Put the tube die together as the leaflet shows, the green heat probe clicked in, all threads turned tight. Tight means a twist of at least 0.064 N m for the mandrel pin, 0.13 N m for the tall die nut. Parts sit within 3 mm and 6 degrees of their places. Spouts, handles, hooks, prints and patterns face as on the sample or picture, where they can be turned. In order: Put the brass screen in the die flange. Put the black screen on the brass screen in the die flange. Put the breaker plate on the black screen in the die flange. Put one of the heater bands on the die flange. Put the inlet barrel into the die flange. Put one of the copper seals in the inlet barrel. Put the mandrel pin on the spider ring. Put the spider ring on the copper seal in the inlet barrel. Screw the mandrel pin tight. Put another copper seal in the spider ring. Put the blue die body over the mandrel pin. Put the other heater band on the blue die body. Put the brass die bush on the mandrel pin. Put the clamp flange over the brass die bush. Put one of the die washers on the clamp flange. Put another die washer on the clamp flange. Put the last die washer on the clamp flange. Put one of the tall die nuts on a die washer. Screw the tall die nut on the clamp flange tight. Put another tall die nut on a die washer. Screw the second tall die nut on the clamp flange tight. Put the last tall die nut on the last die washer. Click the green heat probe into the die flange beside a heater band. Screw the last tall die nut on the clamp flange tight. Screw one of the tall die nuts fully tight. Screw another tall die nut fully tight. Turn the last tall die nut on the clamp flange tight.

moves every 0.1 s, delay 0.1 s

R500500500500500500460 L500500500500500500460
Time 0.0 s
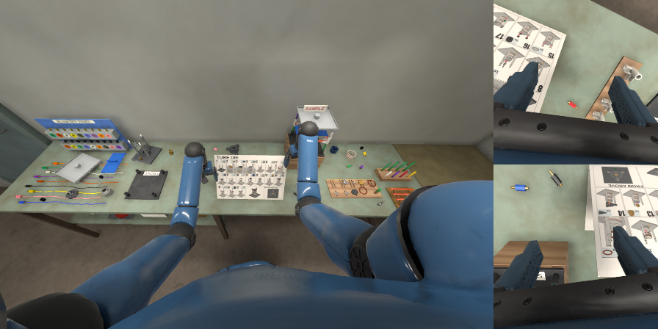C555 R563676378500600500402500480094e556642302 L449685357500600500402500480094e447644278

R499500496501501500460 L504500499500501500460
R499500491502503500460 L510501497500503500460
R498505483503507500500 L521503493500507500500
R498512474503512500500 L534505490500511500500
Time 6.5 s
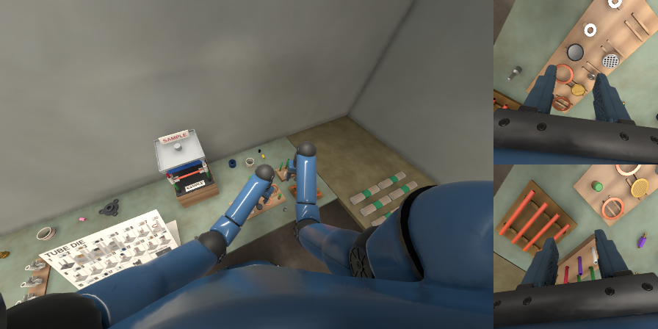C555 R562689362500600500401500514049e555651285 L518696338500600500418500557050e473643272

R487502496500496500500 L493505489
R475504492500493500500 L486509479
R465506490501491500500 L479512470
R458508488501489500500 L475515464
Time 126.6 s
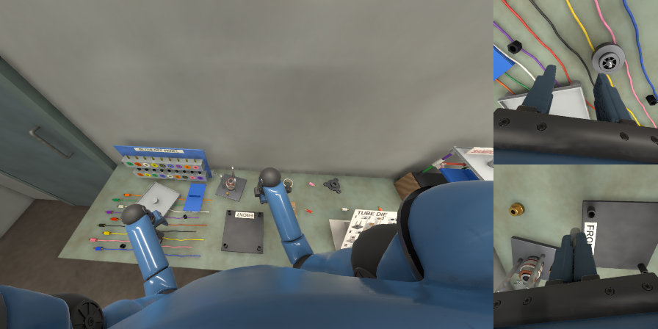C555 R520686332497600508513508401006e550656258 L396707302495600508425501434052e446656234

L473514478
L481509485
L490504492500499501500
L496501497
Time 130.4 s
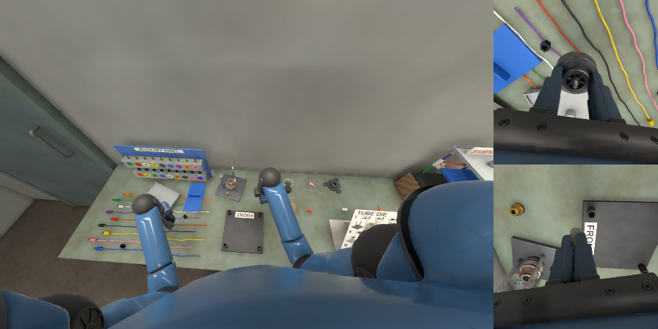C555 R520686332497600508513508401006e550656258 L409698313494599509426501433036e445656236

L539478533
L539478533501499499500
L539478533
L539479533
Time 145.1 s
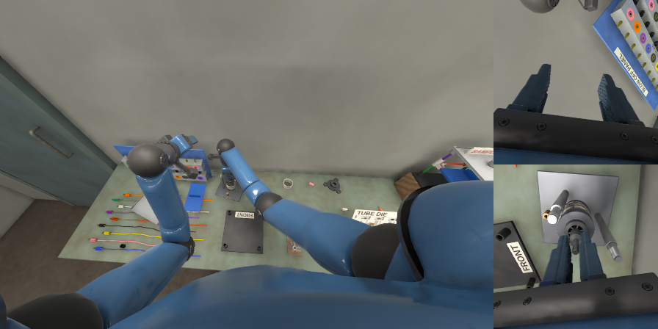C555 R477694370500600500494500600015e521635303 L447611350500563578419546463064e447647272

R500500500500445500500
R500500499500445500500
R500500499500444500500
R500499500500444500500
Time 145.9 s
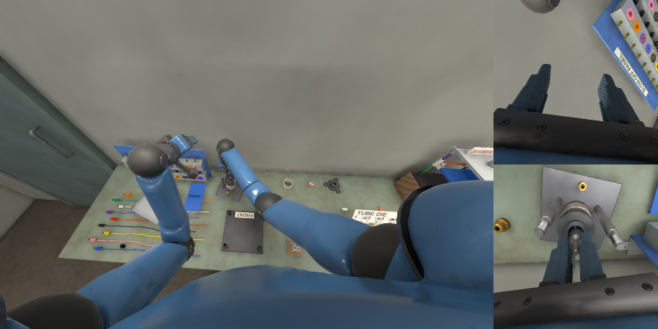C555 R477694370500600500402500482015e521635303 L447611350500563578419546463064e447647272

R500499500500445500500
R500500499500444500500
R500500499500444500500
R500500500500444500500
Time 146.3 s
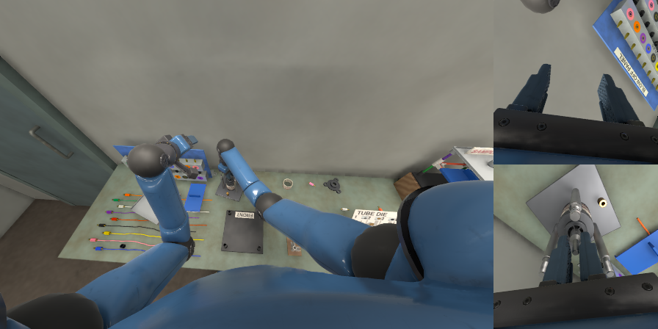C555 R477694370500600500448500414015e521635302 L447611350500563578419546463064e447647272

R500499500500444500500
R500499500500445500500
R500500500500445500500
R500500500500445500500
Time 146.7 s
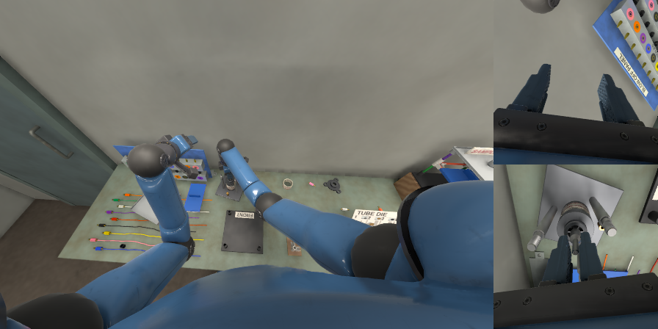C555 R477694370500600500530500405015e521635303 L447611350500563578419546463064e447647272

R500500500500444500500
R500500499500444500500
R501499499500444500500
R501499500500444500500
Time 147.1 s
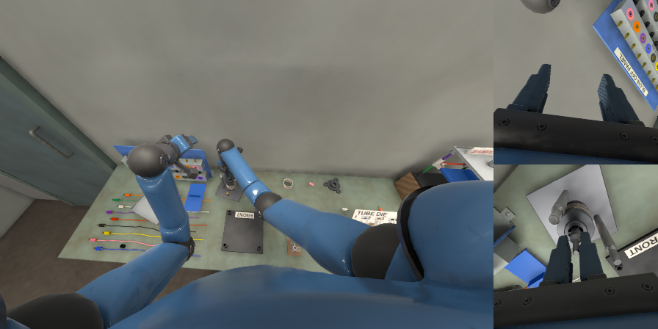C555 R477694370500600500591500459015e521635303 L447611350500563578419546463064e447647272

R500500500500445500500
R500500500500449500485
R500500500500468500500
hold
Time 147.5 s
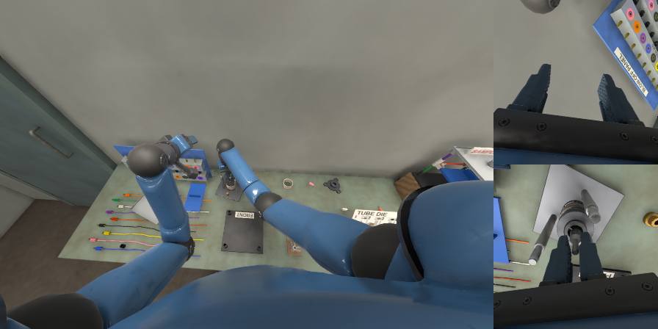C555 R477694370500600500594500535015e521635303 L447611350500563578419546463064e447647272

R500500500500498500500
hold
hold
R500500500500504500500
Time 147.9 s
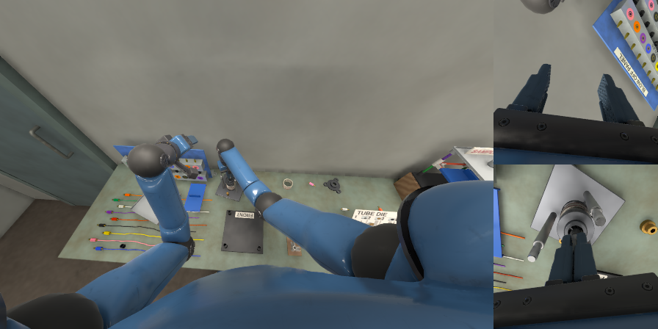C555 R477694370500600500592500539006e520635303 L447611350500563578419546463064e447647272

R500500500500524500500
R500501500500545500500
R500502500501554500500
R500502500501555500500
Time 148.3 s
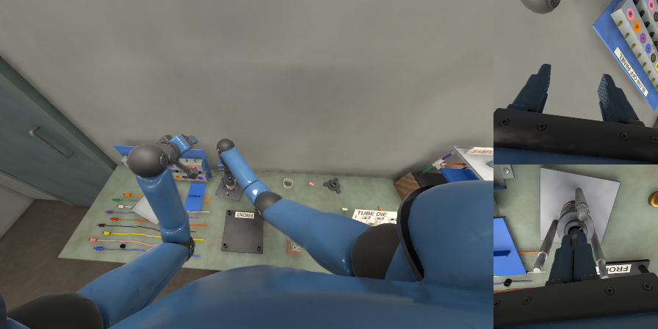C555 R477694370500600500600500494006e520635303 L447611350500563578419546463064e447647273

R500502500500555500500
R500502500500556500500
R500502500500556500500
R500502500500556500500
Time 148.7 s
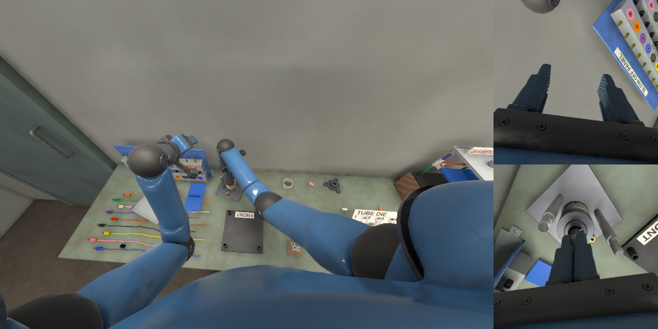C555 R477694370500600500562500421006e520635303 L447611350500563578419546463064e447647273

R500502500500555500500
R500502500500555500500
R500502500500556500500
R500502500500556500500
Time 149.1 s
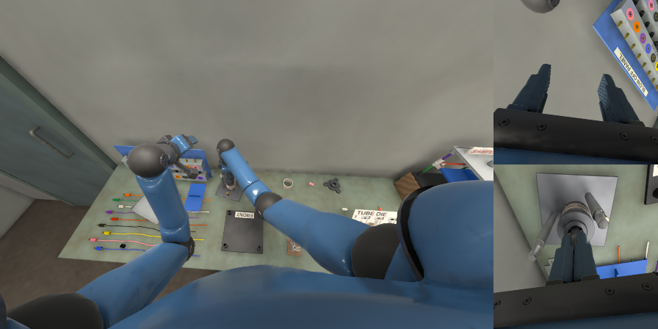C555 R477694370500600500482500402006e521635303 L447611350500563578419546463064e447647273

R500502500500556500500
R500502500500556500500
R500502500500555500500
R500502500500555500500
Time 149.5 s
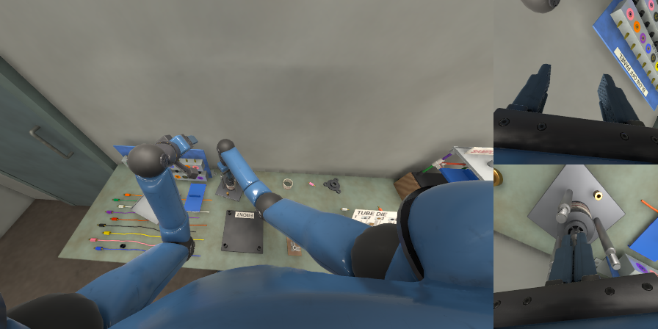C555 R477694370500600500414500449006e521635303 L447611350500563578419546463064e447647273

R500502500500556500500
R500502500500556500500
R500502500500556500500
R500502500500555500500
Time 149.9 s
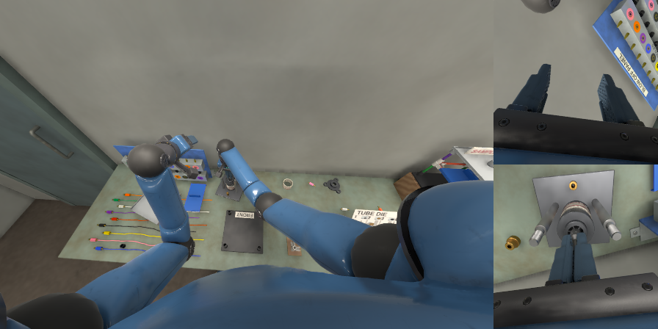C555 R477694370500600500405500530006e521635303 L447611350500563578419546463064e447647273

R500502500500555500500
R500502500500556500500
R500502500500556500500
R500502500500556500500
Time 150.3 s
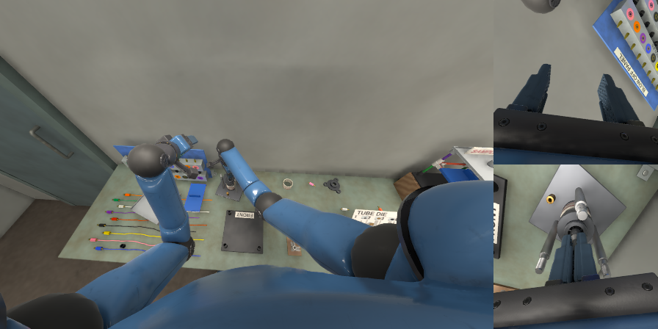C555 R477694370500600500459500591006e520635303 L447611350500563578419546463064e447647273

R500502500500556500500
R500502500500555500500
R500502500500556500500
R500502500500552500500
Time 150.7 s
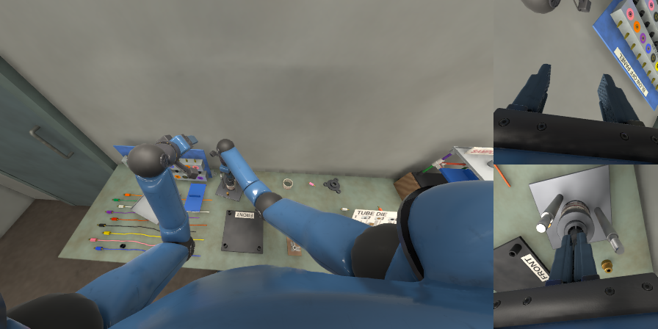C555 R477694370500600500542500591006e520635303 L447611350500563578419546463064e447647273

R500502500500532500500
R500502500500511500500
hold
hold
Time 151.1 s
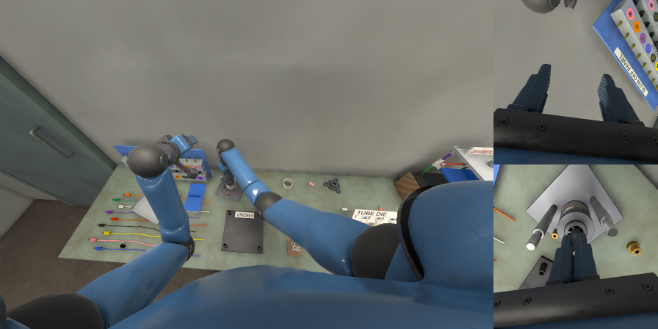C555 R477694370500600500574500568006e520635303 L447611350500563578419546463064e447647273

R500502500500500500510
R500502500500500500509
hold
hold
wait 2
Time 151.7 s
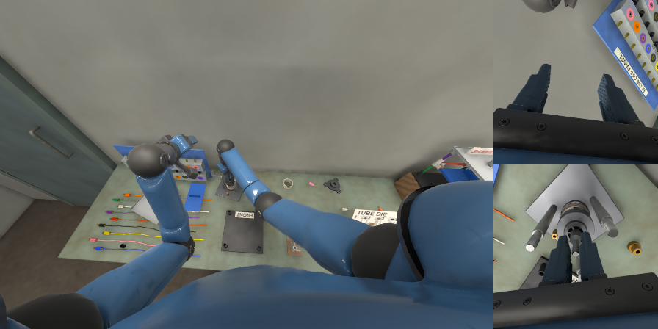C555 R477695370500600500574500567015e520635303 L447611350500563578419546463064e447647272

R500499499501487500500
R500497499501464500500
R500498499500449500500
R500499500499445500500
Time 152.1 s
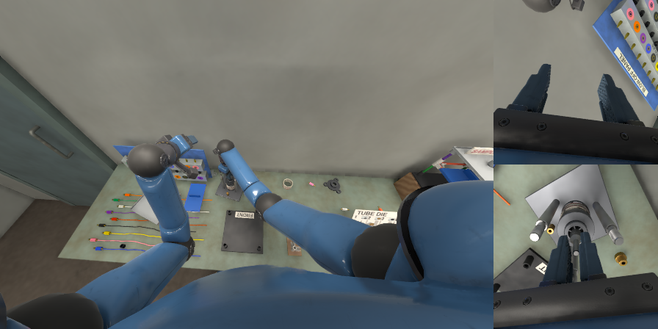C555 R477695370500600500545500589015e521636302 L447611350500563578419546463064e447647272

R500499500500445500500
R500499500500444500500
R500500499500444500500
R500500500500445500500
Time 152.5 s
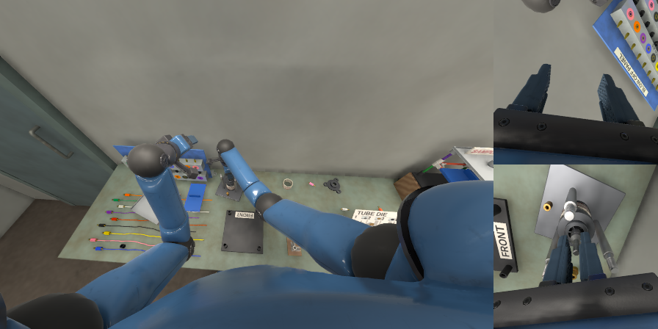C555 R477694370500600500464500593015e521636302 L447611350500563578419546463064e447647272

R500500500500445500500
R500499500500444500500
R500500500500444500500
R500500500500444500500
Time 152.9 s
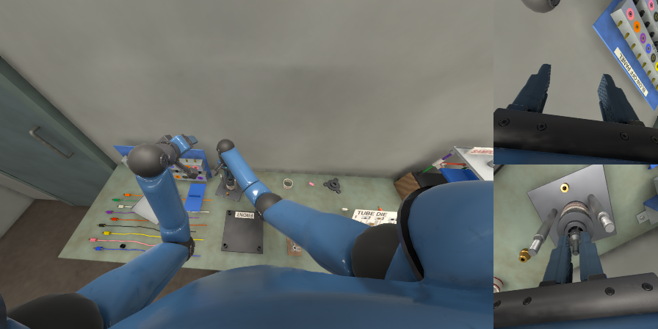C555 R477694370500600500406500534015e521635302 L447611350500563578419546463064e447647272

R500500500500444500500
R500499500500444500500
R500499499500445500500
R500500499500445500500
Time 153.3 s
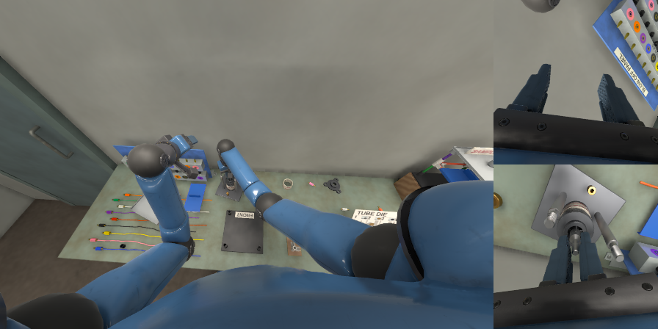C555 R477694370500600500412500452015e521635302 L447611350500563578419546463064e447647272

R501500500500444499500
R500500500500444499500
R500500500500444500500
R500500500500444500500
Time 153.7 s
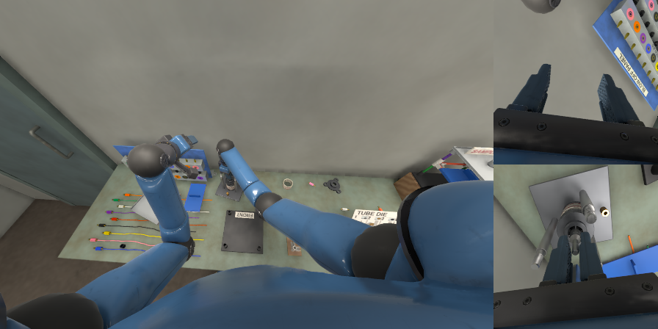C555 R477695370500600500477500403015e520635303 L447611350500563578419546463064e447647272

R500500500500445500500
R500499499500445500500
R500499499500444500500
R500500500500444500500
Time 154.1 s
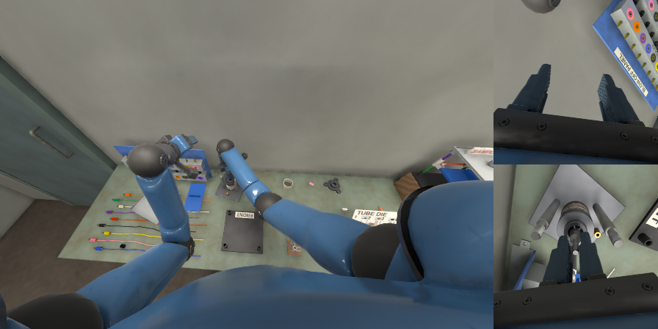C555 R477694370500600500558500418015e521635303 L447611350500563578419546463064e447647272

R500500500500444500500
R500500500500445500500
R500500500500445500500
R500499500500444500500
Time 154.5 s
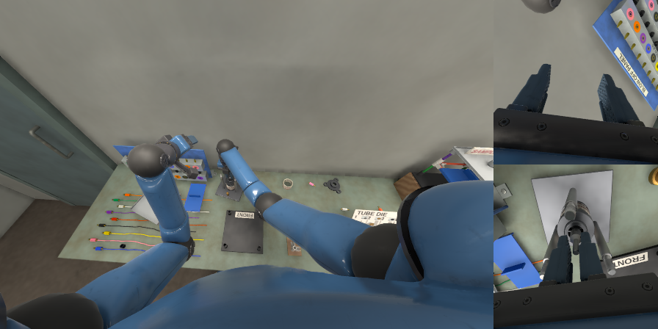C555 R477695370500600500599500489015e521635303 L447611350500563578419546463064e447647272

R501499500500457500485
R501500499500480500500
hold
hold
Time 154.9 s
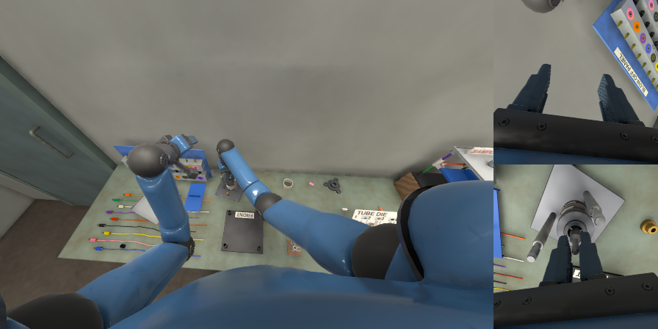C555 R477695370500600500592500539015e521635302 L447611350500563578419546463064e447647272

R499499500500500500500
hold
R500500500500513500500
R500501500500535500500
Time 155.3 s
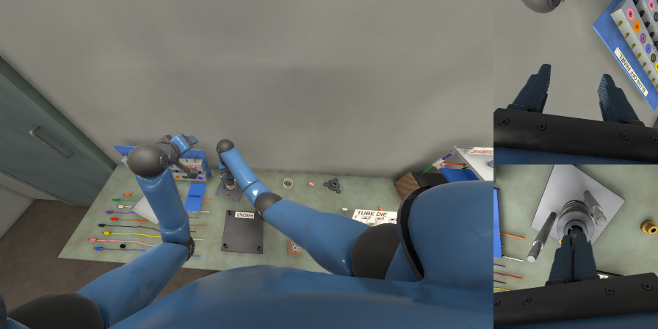C555 R477695369500600500593500536006e520635302 L447611350500563578419546463064e447647272

R500501500500550500500
R500502500500555500500
R500502500500556500500
R501502500500556500500
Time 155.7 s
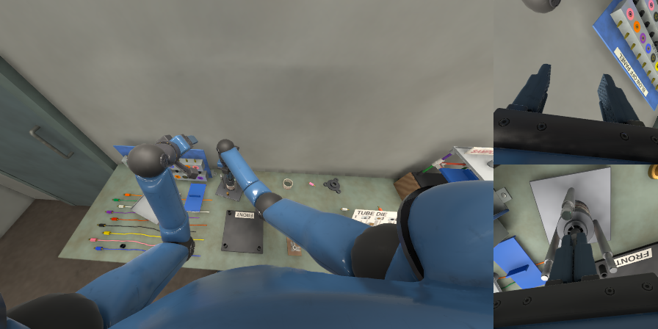C555 R477695370500600500593500463006e521635303 L447611350500563578419546463064e447647273

R501502500500556500500
R501502500500556500500
R501502500500555500500
R501502500500555500500
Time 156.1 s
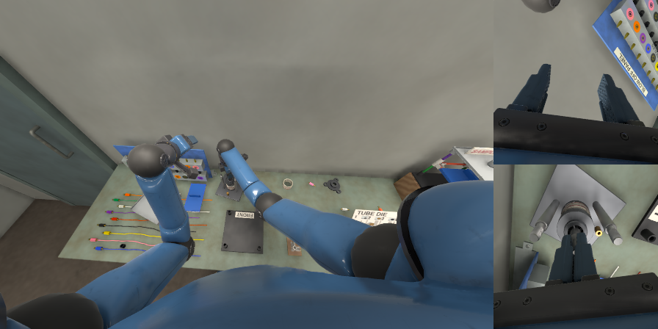C555 R477695370500600500534500406006e521635303 L447611350500563578419546463064e447647273

R501502500500556500500
R501502499500556500500
R501502499500556500500
R501502499499556500500
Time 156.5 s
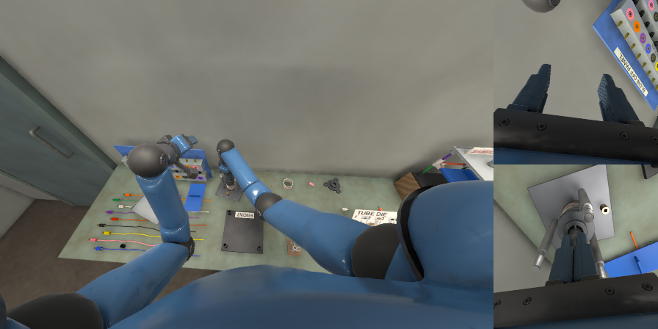C555 R477695370500600501452500412006e521635303 L447611350500563578419546463064e447647272

R501502499499555500500
R501502499500556500500
R501502499500556500500
R501502499500555500500
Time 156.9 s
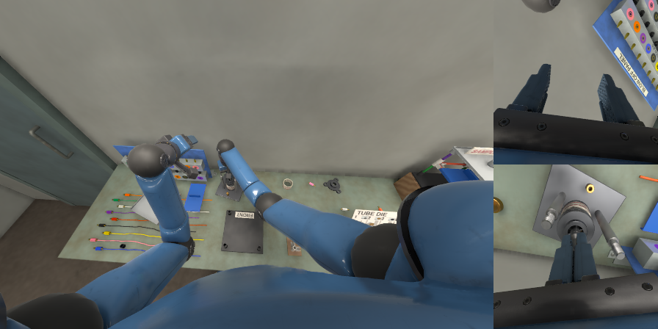C555 R477695370500600500402500478006e521635303 L447611350500563578419546463064e447647272

R500502499499555500500
R500502498499556500500
R500502498500556500500
R500502499500556500500
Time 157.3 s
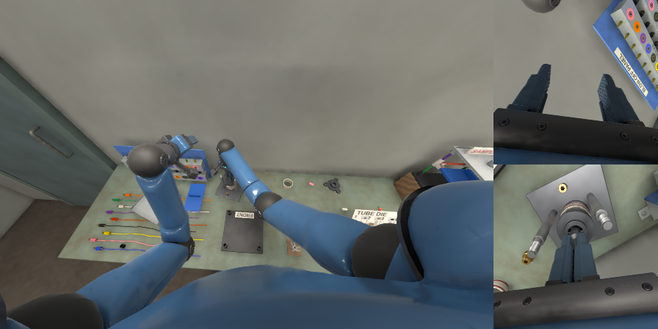C555 R477695370500600500419500559006e520635303 L447611350500563578419546463064e447647272

R500502499500556500500
R500502500500555500500
R500502500500555500500
R500502500500556500500
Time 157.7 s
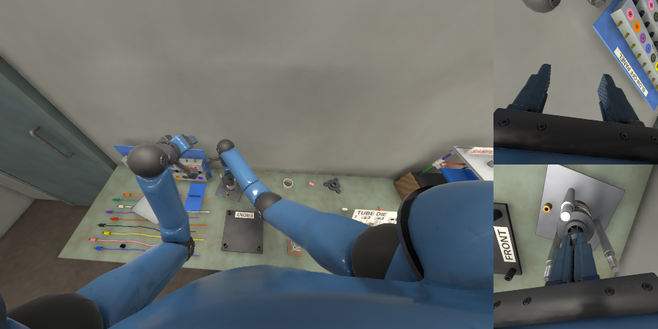C555 R477695370500600500490500599006e520635303 L447611350500563578419546463064e447647273

R500502500500556500500
R500502499500556500500
R500502500500543500500
R500502500500520500500
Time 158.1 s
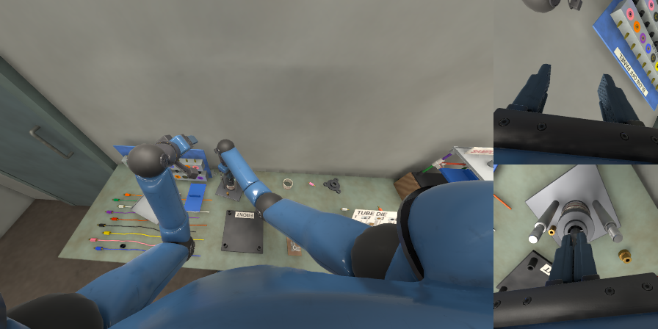C555 R477695370500600500566500575006e521635303 L447611350500563578419546463064e447647273

R500502500500505500500
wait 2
R500502500500500500510
R500502500500500500509
hold
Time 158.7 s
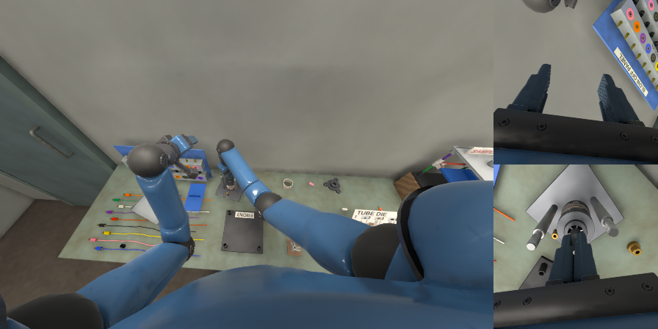C555 R477695370500600500574500568006e520635303 L447611350500563578419546463064e447647273

hold
hold
hold
R500499499500487500500
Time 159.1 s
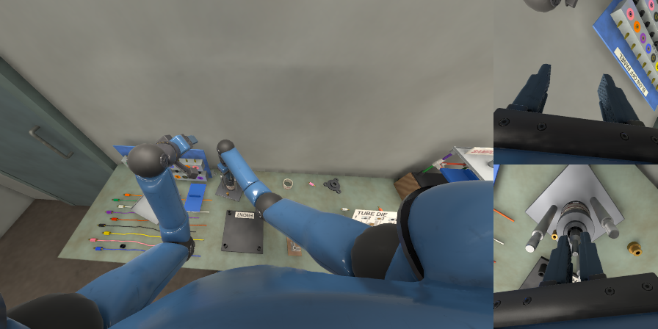C555 R477695370500600500574500568015e521635302 L447611350500563578419546463064e447647272

R500498499500463500500
R500498500500447500500
R500499500500443500500
R500499500500443500500
